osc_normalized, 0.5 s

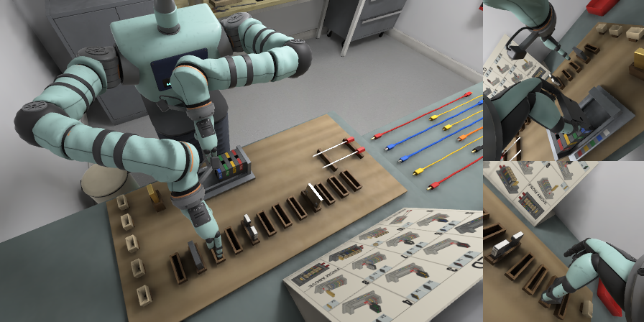R 674 -127 118, -1 0 -100, 100 1 -1, 53, tips 12 -5 104, 12 83 105, 5 36 62. L 484 -55 148, -12 -1 -99, -99 0 12, 35, tips 12 -7 105, 12 -72 106, 5 -37 53. Camera 864 -145 646, -53 26 -81, 45 89 -1

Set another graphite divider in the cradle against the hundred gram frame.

[0.000, 0.000, 0.000, 0.000, 0.000, 0.000, -0.32, 0.000, 0.000, 0.000, 0.000, 0.000, 0.000, 0.000, 0.000, 0.000, 0.002, 0.038, -0.309, -0.020, 0.003, 0.000, 0.50, 0.000, 0.000, 0.000, 0.000, 0.000, 0.000, 0.000, 0.000, 0.000]
